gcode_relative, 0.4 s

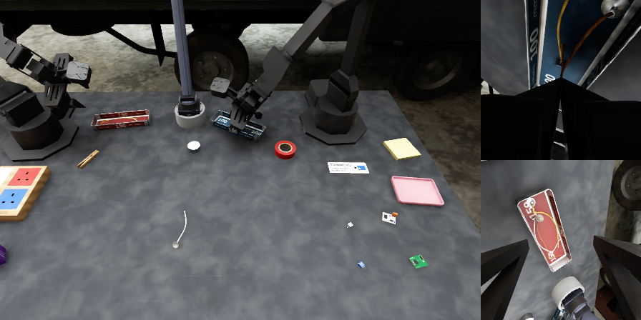R 34 -295 132, -47 24 -85, -86 12 50, 60. L 60 138 39, -44 -35 -83, 87 -38 -30, 0. Camera 774 111 614, -68 5 -73, 7 100 0

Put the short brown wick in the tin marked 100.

T1 G91 G1 X0.0 Y0.0 Z0.0 A0.0 B0.0 C0.0 S59.6
T2 G91 G1 X-11.3 Y-9.0 Z-14.5 A0.6 B0.2 C0.4 S0.0
